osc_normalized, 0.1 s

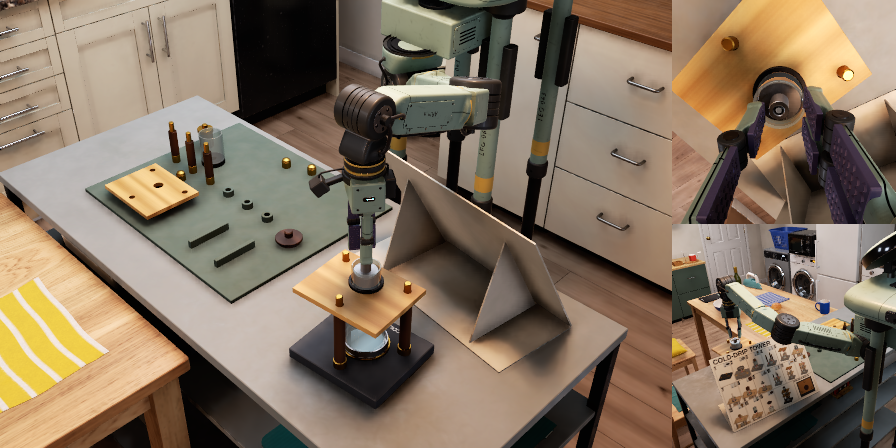R 728 348 1039, 0 1 -100, -58 -81 0, 31. Base. Camera 1470 1071 1828, -56 -59 -58, -72 69 -1

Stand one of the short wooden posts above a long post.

[-0.021, -0.114, 0.020, 0.013, -0.006, -0.052, 0.38, 0.000, 0.000, 0.000]
